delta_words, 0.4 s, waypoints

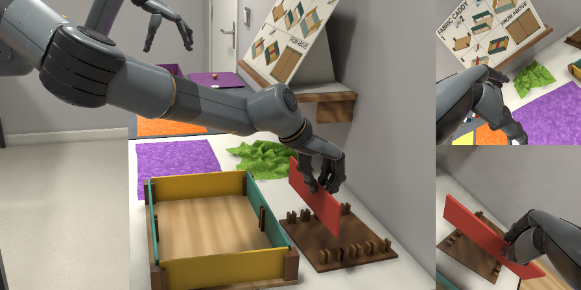R 205 436 829, 6 100 1, 95 -6 32, 0, tips 17 39 123, 24 56 125, 6 55 124, -13 53 121. L -138 234 1272, 0 100 0, -96 0 -27, 96, tips 17 13 122, 29 -106 123, 6 -107 125, -18 -107 121. Base. Camera 1416, 0 38 92, 100 0 0

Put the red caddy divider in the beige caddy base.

R left 58 up 3 away 14 tipaway 1 ccw 27 tipleft 1 open 1t504529486i499483492m500492496r500496499 L right 0 B500500500
